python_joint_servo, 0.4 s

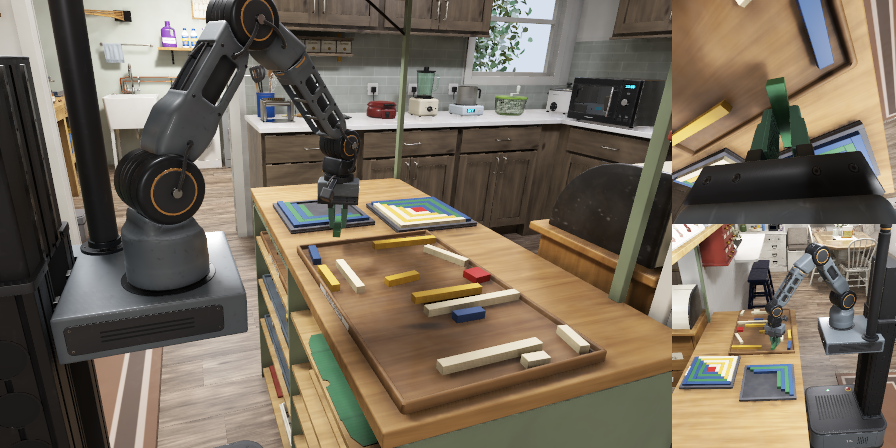R joints -24 27 113 -1 40 -41, 459 166 73, -1 -1 -100, -91 42 0, 17. Torso joints 512. Base. Camera 103 -757 435, 33 88 -35, 94 -35 2
arm.servo_j([-0.412, 0.468, 1.972, -0.017, 0.697, -0.713])
arm.gripper.move(0.017)
torso.move(0.512)
base.move(0.000, 0.000, 0.000)

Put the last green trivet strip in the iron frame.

arm.servo_j([-0.516, 0.557, 1.816, -0.009, 0.763, -0.326])
arm.gripper.move(0.000)
